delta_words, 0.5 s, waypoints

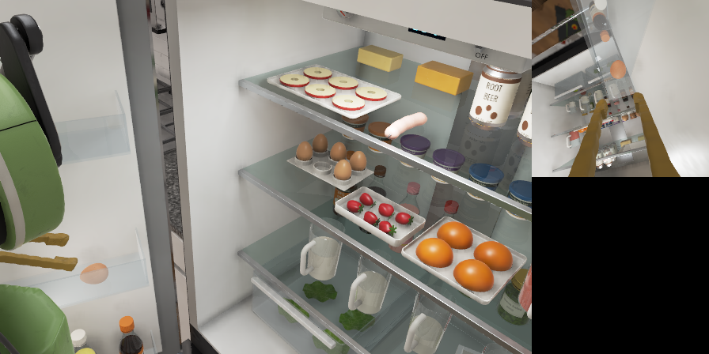R -360 601 655, 68 53 50, -52 -13 84, 51. Camera 719, 2 54 84, 100 -4 0

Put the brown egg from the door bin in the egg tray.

R left 5 down 50 away 35 tipnear 2 ccw 2 tipleft 9
